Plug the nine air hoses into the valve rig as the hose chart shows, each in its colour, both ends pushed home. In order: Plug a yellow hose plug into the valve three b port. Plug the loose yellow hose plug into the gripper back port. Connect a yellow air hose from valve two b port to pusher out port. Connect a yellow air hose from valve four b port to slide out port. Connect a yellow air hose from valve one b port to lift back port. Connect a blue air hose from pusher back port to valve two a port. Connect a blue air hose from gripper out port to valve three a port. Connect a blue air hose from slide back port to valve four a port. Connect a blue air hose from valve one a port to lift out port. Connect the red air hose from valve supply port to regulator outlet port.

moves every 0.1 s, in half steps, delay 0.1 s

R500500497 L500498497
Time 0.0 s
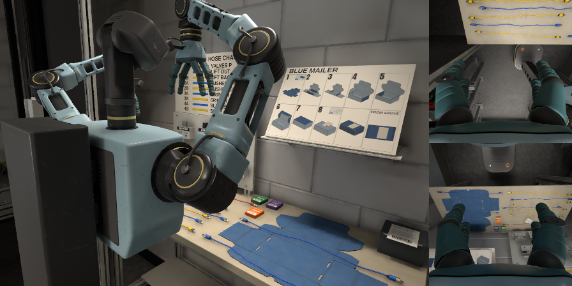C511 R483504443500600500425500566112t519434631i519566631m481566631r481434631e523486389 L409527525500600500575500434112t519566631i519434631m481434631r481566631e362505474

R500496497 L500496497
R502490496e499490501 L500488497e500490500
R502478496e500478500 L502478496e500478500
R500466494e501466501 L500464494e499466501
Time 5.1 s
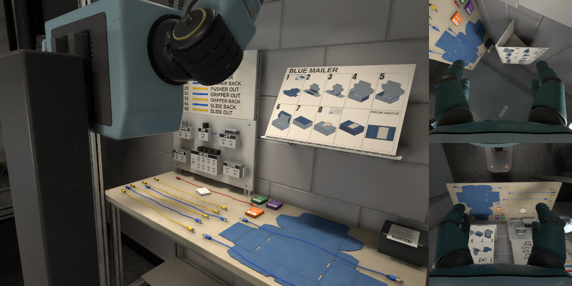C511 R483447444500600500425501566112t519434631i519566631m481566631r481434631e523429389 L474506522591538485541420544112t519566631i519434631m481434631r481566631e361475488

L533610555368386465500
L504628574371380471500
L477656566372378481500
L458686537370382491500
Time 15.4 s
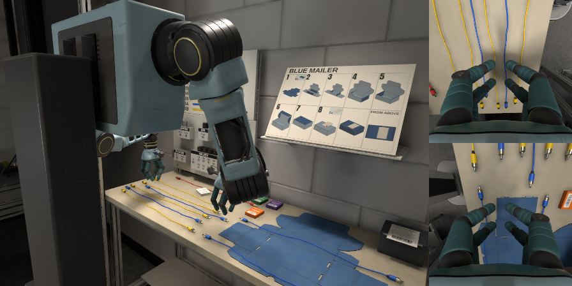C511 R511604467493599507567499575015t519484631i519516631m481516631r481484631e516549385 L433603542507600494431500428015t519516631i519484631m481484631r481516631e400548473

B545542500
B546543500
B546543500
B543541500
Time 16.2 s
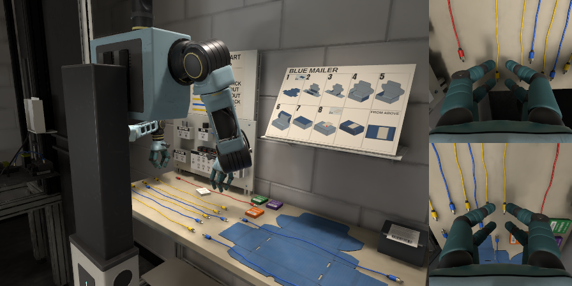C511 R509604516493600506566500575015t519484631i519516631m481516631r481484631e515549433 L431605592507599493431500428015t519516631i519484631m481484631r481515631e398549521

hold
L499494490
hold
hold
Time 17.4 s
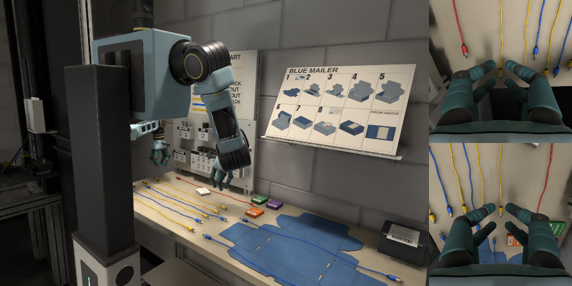C511 R509604518493600507567500575015t519484631i519516631m481516631r481484631e515549438 L431604594507600493431500428015t519516631i519484631m481484631r481515631e398549526

R494538506500504500500 L499538499500498500500
R488574508500506500500 L494574497500496500500
R486598508500506500500 L494598497500496500500
R490596507 L494596497
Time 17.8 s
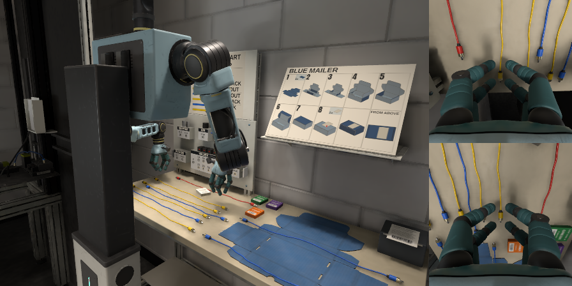C511 R508612520493600506568500573015t519485631i519516631m481516631r481484631e513549440 L431612594507599493432500427015t519516631i519484631m481484631r481515631e399549527

R494580503503504500500 L497580497501498499500
R499560499 L499558496
R499534496 L502530496
L500512494
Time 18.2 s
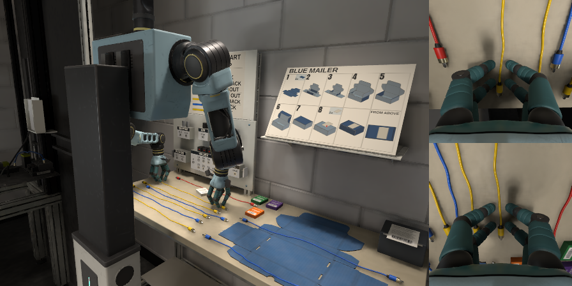C511 R507626521493600507570500572015t519485631i519516631m481516631r481484631e510549443 L430626594508599493433500426015t519516631i519484631m481484631r481515631e402548528

hold
L500504497
Lr500501500
Lm500501500
Rt500504500i500496500m500496500r500503500 Lt500496500i500504500m500504500r500497500
R501506499t500505498i500493498m500494498r500506498 L500506497t500495498i500507497m500506498r500494498
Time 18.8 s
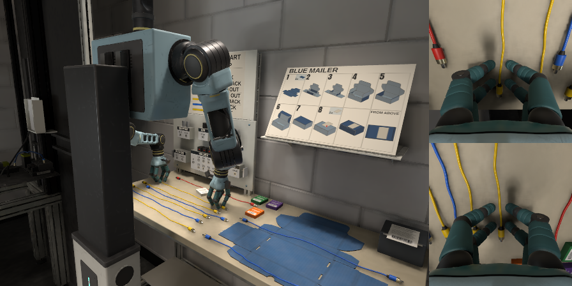C511 R507626521493600507570499572015t519485631i519516631m481516631r481485631e510549444 L430626594508600494433501426015t519516631i519484631m481484631r481515631e402548529

R501508499t500510496i500485494m500485494r500515494 L503508497t500490496i500515494m500515494r500485494
Rt500514494i500479490m500477490r500522490 Lt500486494i500521490m500523490r500478490
R497506497499500501500t500510496i500485493m500482492r500516493 Lt500490496i500516493m500519492r500484493
Rt500506498i500491496m500487495r500511495 Lt500496498i500508497m500511496r500491496
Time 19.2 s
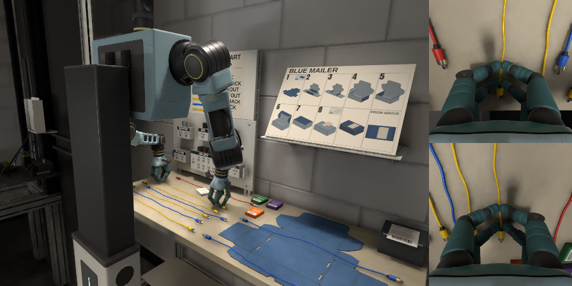C511 R508627521493600507570499572000t519493628i519505628m481509629r481493628e510549444 L431627594508600494433501426000t519507628i519495628m481491628r481507628e403548529

Rt500495503i500507503m500503503r500494503 Lt500499500i500503499m500507498r500495499
Ri500507503m500504503r500493503 Li500502499m500506498r500496499
Rr500493504 Lt500499500i500501500m500505499r500497499
Rt500504500i500498501m500505502r500494502 Lt500500502i500499503m500496502r500505502
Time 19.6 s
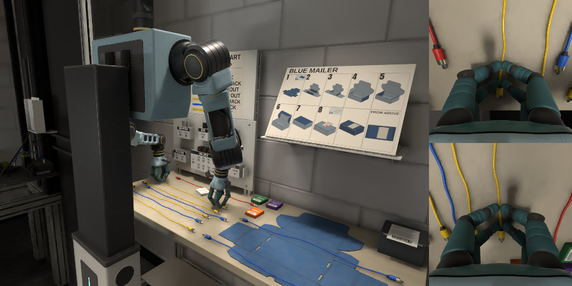C511 R508627521494600507570500572002t519490631i519508630m481510630r481491629e509549445 L431627594508600494433501426000t519508629i519495628m481490629r481507629e403548529

Ri500497501m500504502r500496502 Lt500499502
Rt500505500i500496500m500503501r500496501 Lt500498501i500501502
Rt500505500i500496500 Lt500495500i500504501
Rt500505500i500495500 Lt500495500i500505500
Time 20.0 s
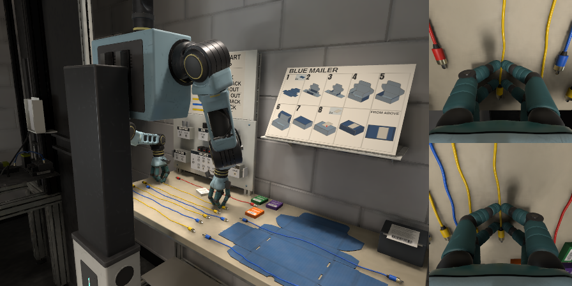C511 R508626521494600507570500572000t519493631i519508631m481510630r481491630e509548445 L431627594508600494433501426000t519508631i519493631m481490629r481509629e403548529

Rt500506500i500494500 Lt500494500i500506500
Ri500493499 Lt500496498i500506497m500499501r500501501
R497504497t500505498i500493497m500499501r500501501 Lt500490495i500516492m500509497r500491497
R499502499t500512493i500483491m500489496r500510496 L500502497t500484491i500525486m500518492r500482492
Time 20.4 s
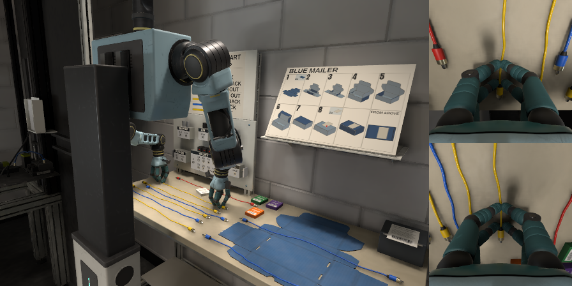C511 R508627521494600507570500572000t519496633i519508633m481510630r481491629e509548445 L431627594508600494433501426000t519506633i519494633m481490630r481509629e403548529

R499500499t500517490i500474485m500481491r500519491 L500500497t500482490i500528483m500522489r500479489
Rt500519489i500472483m500479489r500521489 L499498496
R499498496t500518490 L499496496
R499496496 L499494496
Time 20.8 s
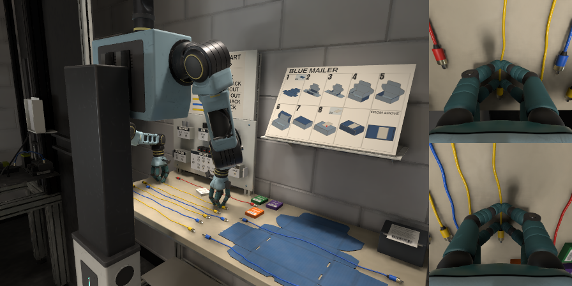C511 R508627521493600507570500572000t519497632i519507632m481508629r481493629e510549444 L431627594508600494433500426000t519505631i519495632m481491629r481507629e402548529

R499486496t500516491i500475485m500482491r500517491 L502474496t500487493i500521488m500514493r500487493
R500474497t500511495i500482491m500489496r500510496 L502450496t500491496i500515493m500508497r500493497
R500460497t500509496i500485493m500492497r500507497 L502418496
R500450497 L502394493t500489495i500517491m500510496r500490496
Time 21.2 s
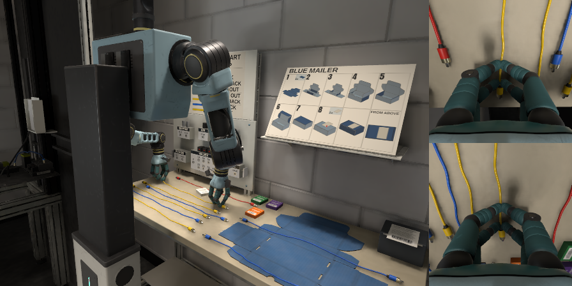C511 R507624521493600507570500572000t519497632i519507632m481509630r481493630e510549443 L431623594508599493433501426000t519505631i519495632m481491629r481507629e401548528

R499438499t500511495i500483492m500491496r500509496 L512372483500512503500t500487494i500520489m500513494r500488494
R499428499t500512494i500481491m500489495r500511495 L525362468500526503500t500486493i500522488m500515493r500485493
R500418497500498500500i500482491 L544386445500548503500t500484492i500524486m500517491r500483491
R502410496499494499500t500508496i500487494m500495498r500505498 L561420425501568501500t500483491i500526484m500519490r500481490
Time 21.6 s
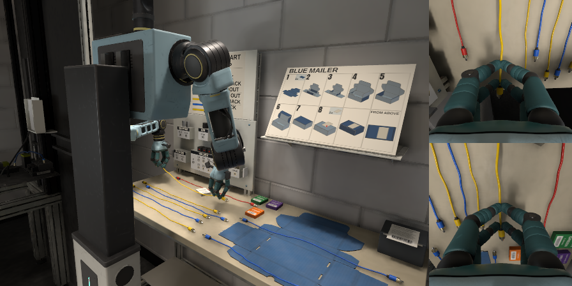C511 R507614521493600507570500572000t519496632i519507633m481509630r481492630e511549441 L433602592507600494428501430000t519505632i519495632m481491630r481507630e397549525

R503406494499484499500 L572456413500582503500t500482490i500527483m500520489r500480489
R504408490497472497500 L574472410501588501500e500504492
R506424486496460496500 L574482410501588501500
R509444483494452494500 L573484411501588501500r500481489
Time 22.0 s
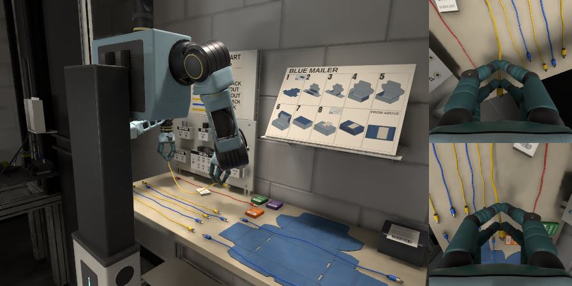C511 R508598521494600507563499577000t519496632i519507633m481509630r481492630e514549441 L444591578502600494405500469000t519505631i519495632m481491630r481507629e395549523

R510462482494448494500e538482508 L573484414501588501500t500483491
R512474478494448494500 L573484417501588499500
R512478478496448493500 L573484417501588499500
R513480479496448493500 L574484418501588499500
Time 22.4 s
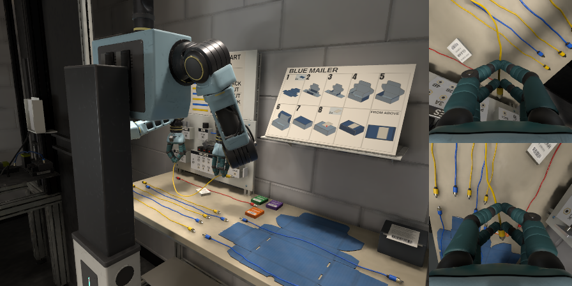C511 R509590518496600502537499593000t519496632i519507633m481509630r481492630e520546441 L457588564498600496402499522000t519505631i519495632m481491630r481507630e396549524

R513480479497448491500 L574484421500586497500
R513480479499448493500 L574484424502586496500
R513482479499452493500 L574484427502586496500
R513484479500454494500 L574484430502584496500
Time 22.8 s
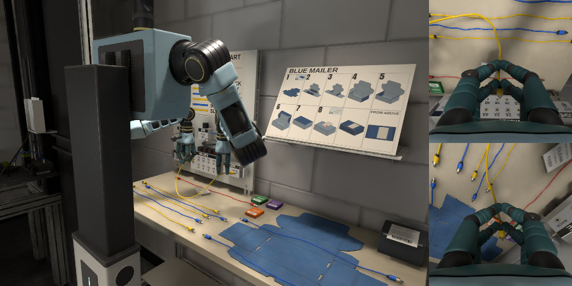C511 R512586514501600500506500600000t519496632i519507633m481509630r481492630e526544440 L470586550498600498427499568000t519505631i519495632m481492630r481507630e401548527

R510486482500460494500 L570486437500576497500e553494513
R510488485499466496500 L559488446500566497500
R506490489500478497500 L538490464500544497500
L517494481
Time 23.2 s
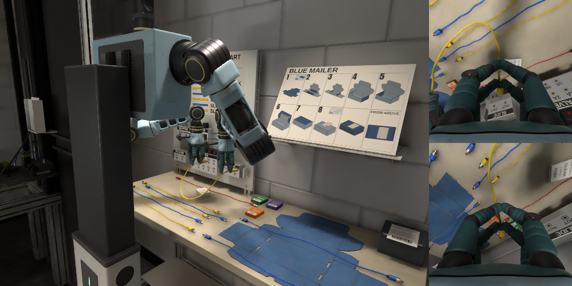C511 R514584511504600501480500598000t519496632i519507633m481509630r481492630e531542437 L483583539499600500466499594000t519505631i519495632m481492630r481507630e410547530

hold
hold
hold
hold
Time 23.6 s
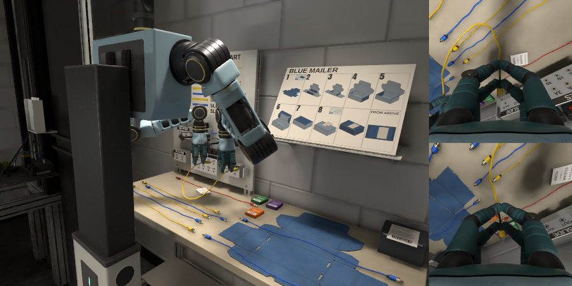C511 R515583510505600501475500597000t519496632i519507633m481509630r481492630e532541437 L485583537500600500476499597000t519505631i519495632m481492629r481507630e411547530

hold
B500500503
R499500499 B499500511
B498501524
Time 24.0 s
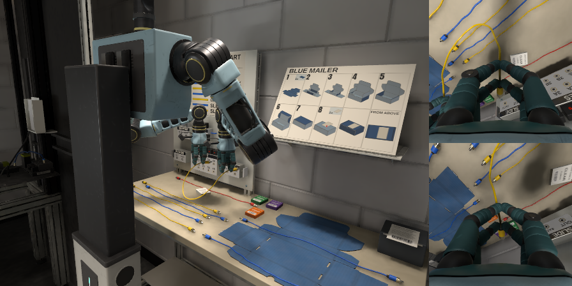C511 R514583511505600501475500597000t519496632i519507633m481509630r481492630e532541437 L485583537500600500475500597000t519505631i519495632m481492630r481507629e411547530

B497502538
B496502550
B495502560
B494502567
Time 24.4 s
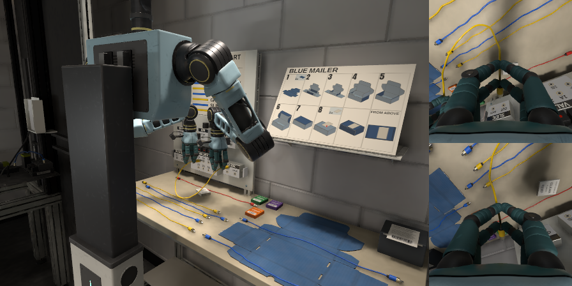C511 R505583519504600502463500593000t519496632i519507633m481509630r481492630e531541446 L472583541500600500463500593000t519505631i519495632m481492630r481507629e402547526

B494502572
B494502575
B494503575
B494503572
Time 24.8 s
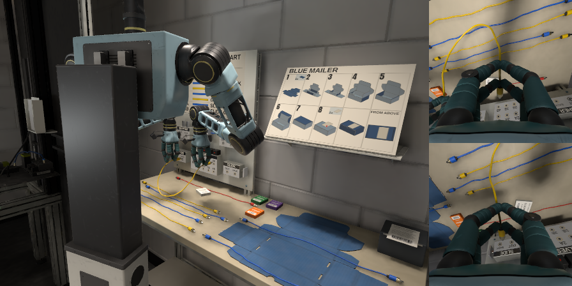C511 R485583530504600503444500583000t519496632i519507633m481509630r481492630e527541464 L449583545500600500444500583000t519505631i519495632m481492630r481507629e384547515

B494502567
B495502559
B496502548
R503498497500500500500 B497501536
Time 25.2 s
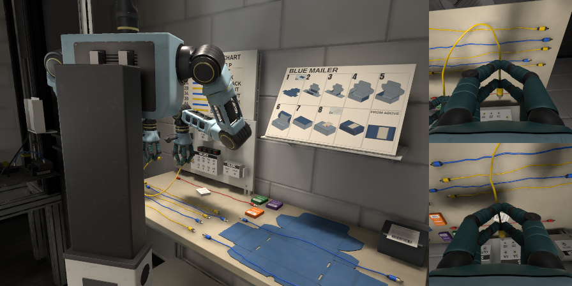C511 R467583537504600504429500571000t519496632i519507633m481509630r481492630e520541481 L428583544500600500429500571000t519505631i519495632m481492630r481507629e369547502

B498501523
B499500510
R501500499
hold
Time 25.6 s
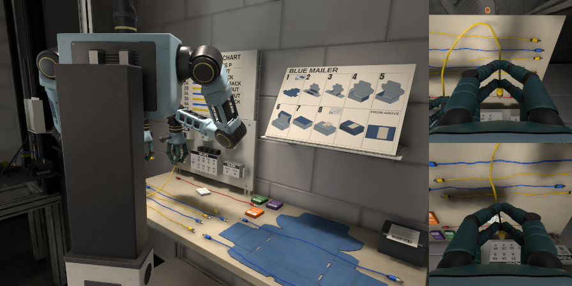C511 R461583538503600504425500567000t519496632i519507633m481509630r481492630e516541486 L422583543500600500425500566000t519505631i519495632m481492630r481507629e364547496

hold
hold
hold
hold
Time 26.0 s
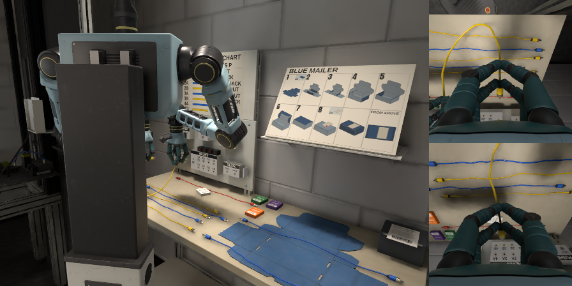C511 R461583538503600504425500567000t519496632i519507633m481509630r481492630e516541486 L422583543500600500425500566000t519505631i519495632m481492630r481507629e365547496

R501532516 L502502526
R509566536500498500500 L504506554
R530586560499498501500 L506508579
R553586576496498504500 L508510592
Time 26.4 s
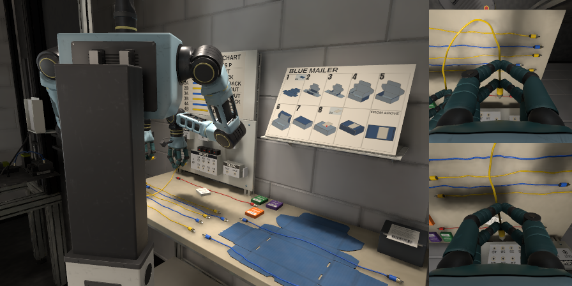C511 R462590541504600503425501566000t519496632i519507633m481509630r481492630e515541487 L423584548500600500425500566000t519505631i519495632m481492630r481507629e366546499

R567574580 L507510595
R567558574498500504500 L508508592501498499500
R558534561 L506506582
R545516548 L504504568
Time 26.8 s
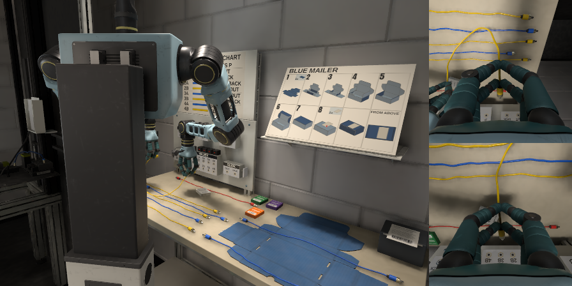C511 R473603555501600500425501566000t519496632i519507633m481508630r481492630e514539491 L424586566500600499425501566000t519505631i519495632m481492630r481507629e372541508

R528502529501500501500 L502502542
L499500520
R504498502
hold
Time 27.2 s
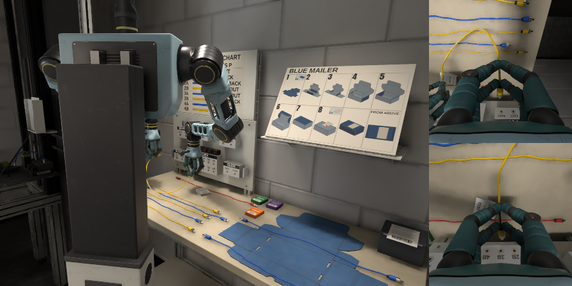C511 R478604561500600500425500566000t519496632i519507633m481508630r481492630e514537494 L425586573500600499425500566000t519505631i519495632m481492630r481507629e376537514

hold
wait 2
R499498499
L499500499
hold
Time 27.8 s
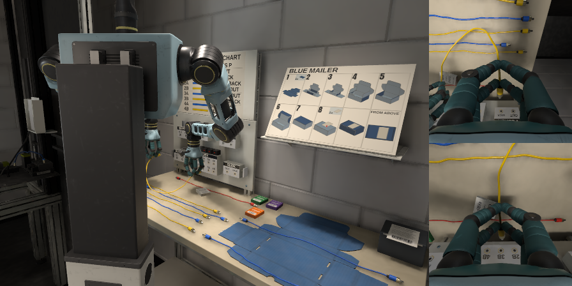C511 R478604561500600500425500566000t519496632i519507633m481508630r481492630e514537494 L425587573500600500425500566000t519505631i519495632m481492630r481507629e376537514

hold
L499498499
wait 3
R514498517503510497500
R527498535504520496500
R533498540504518496500
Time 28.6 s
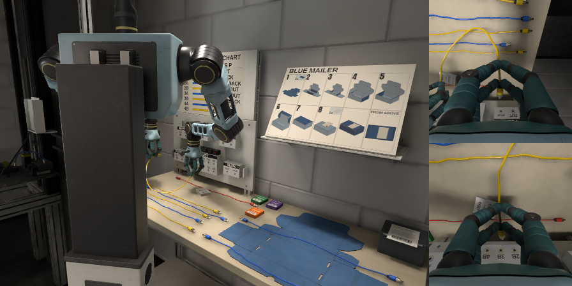C511 R478604562501600501426500567000t519496632i519507633m481508630r481492630e513537494 L424587573500600500425500566000t519505631i519495632m481492630r481506629e376537514

R526498530503510500500
R521500522
R517502515
R514506512501500499500
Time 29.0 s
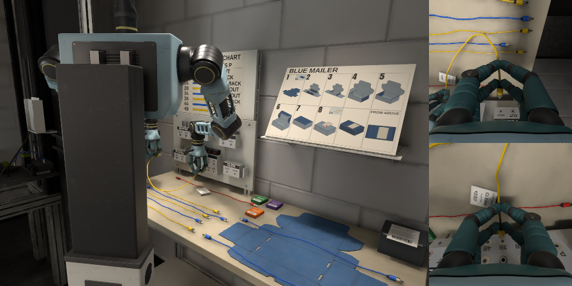C511 R483604568502600502431500573000t519496632i519507633m481508630r481492630e512535497 L424587573500600500425500566000t519505631i519495632m481492630r481506629e376537514

R511506509
R508504509
R508500509
hold
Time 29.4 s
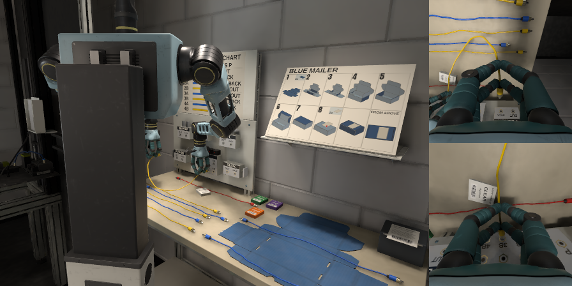C511 R486606570502600502431500573000t519496632i519507633m481508630r481492630e511534499 L424587573500600500425500566000t519505631i519495632m481492630r481506629e376537514

R506498503
Rt500509496i500486494m500495498r500505498
Rt500510495i500485493m500494497r500506497
Rt500511495i500483492m500493497r500507497
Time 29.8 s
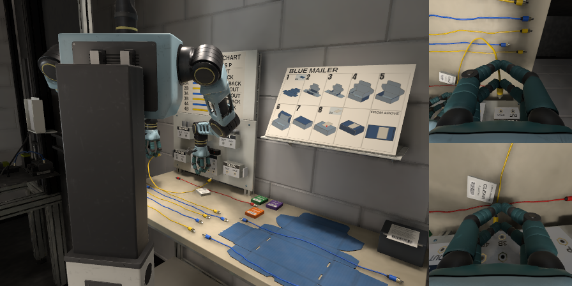C511 R486606572502600502431500573000t519496632i519507633m481507629r481494629e511533500 L424587573500600500425500566000t519505631i519495632m481492630r481506629e376537514

Rt500508495i500484492m500493497
Rt500509495i500482491m500491496r500509496
Rt500510494i500480490m500490495r500510495
R495498491t500511494i500480489m500489494r500511494
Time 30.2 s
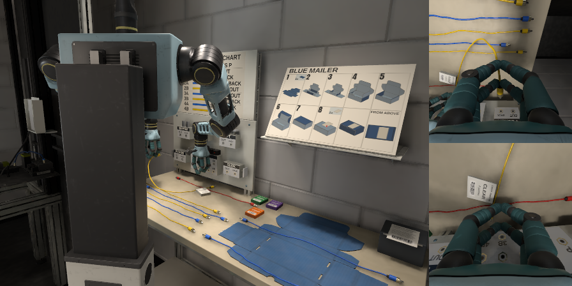C511 R486606571502600503431500573000t519496631i519507632m481506629r481495629e511533499 L424587573500600500425500566000t519505631i519495632m481492630r481506629e376537514

R486496483t500512493i500479488m500487493r500512493
R479496473t500513493i500478487m500486493r500513493
R474492470t500514492i500477486m500485492r500514492
R478492474t500515492i500476486m500484492r500515492
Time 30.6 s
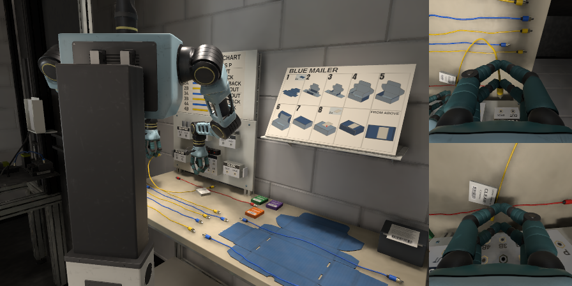C511 R484605569502600503431500573000t519496631i519506632m481506629r481495629e512534498 L424587573500600500425500566000t519505631i519495632m481492630r481506629e376537514

R488494484i500475485m500483491r500517491
Rt500516491i500474484m500483490r500517490
hold
hold
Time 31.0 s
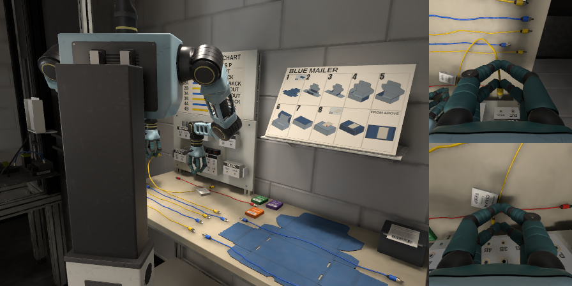C511 R482604566502600503431500573000t519496631i519506632m481506629r481495629e512536496 L424587573500600500425500566000t519505631i519495632m481492630r481506629e376537514

R479480475t500513493i500477487m500485492r500515492 L475472485500478500500
R457460449500498500500t500504496i500489493m500495497r500505497 L447444470500456500500
R436444421499494501500t500493499i500504498m500506501r500494501 L425420453500434500500
R426442402496490501500t500489500i500510499m500510502r500490502 L418412434500424500500
